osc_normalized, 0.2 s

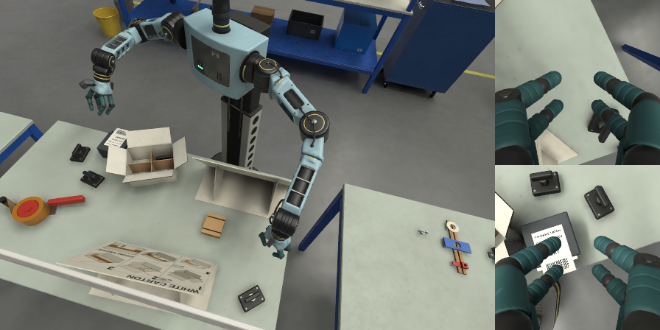R 465 -352 1015, 50 5 -87, 10 -99 0, 34, tips 19 -25 131, 19 25 131, -19 25 131, -19 -25 131. L 431 586 925, 0 0 -100, 16 99 0, 33, tips 19 25 131, 19 -25 131, -19 -25 131, -19 25 131. Base. Camera 761 636 1835, -49 -31 -81, -62 78 8

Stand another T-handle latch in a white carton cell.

[-0.001, -0.019, -0.006, 0.004, 0.000, 0.000, 0.39, 0.000, 0.000, 0.000, 0.000, 0.000, 0.000, 0.000, 0.000, 0.000, 0.000, 0.000, 0.000, -0.001, -0.018, 0.012, 0.005, 0.000, 0.000, 0.40, 0.000, 0.000, 0.000, 0.000, 0.000, 0.000, 0.000, 0.000, 0.000, 0.000, 0.000, 0.000, 0.003, 0.084, -0.033]
